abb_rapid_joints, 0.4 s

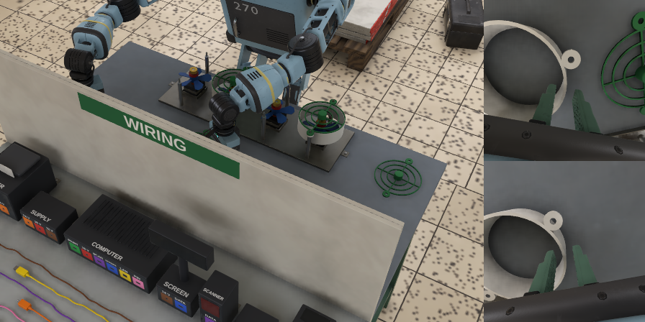R joints 96 33 -75 45 -103 88 142, 639 -384 59, -1 0 -100, -75 66 0, 26. L joints 108 8 -107 44 -78 77 -1, 641 123 59, 0 0 -100, -58 -81 0, 26. Torso joints 460. Base. Camera 1823 712 1445, -63 -28 -73, -42 91 1
T_ROB_R: MoveAbsJ [96.5,33.2,-75.0,44.7,-103.1,87.7,141.5], vmax, fine, tool0;
T_ROB_R: g_MoveTo 26.0;
T_ROB_L: MoveAbsJ [108.3,7.9,-107.5,43.7,-77.9,77.0,-1.2], vmax, fine, tool0;
T_ROB_L: g_MoveTo 26.0;
Set_torso [460.1];
Set_base [0.0,0.0,0.0];

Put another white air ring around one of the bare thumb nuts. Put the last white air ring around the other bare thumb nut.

T_ROB_R: MoveAbsJ [94.7,32.1,-75.2,42.6,-103.5,85.4,140.6], vmax, fine, tool0;
T_ROB_L: MoveAbsJ [106.1,7.1,-107.8,41.7,-78.6,75.3,-2.1], vmax, fine, tool0;
Set_base [-0.1,0.0,0.0];
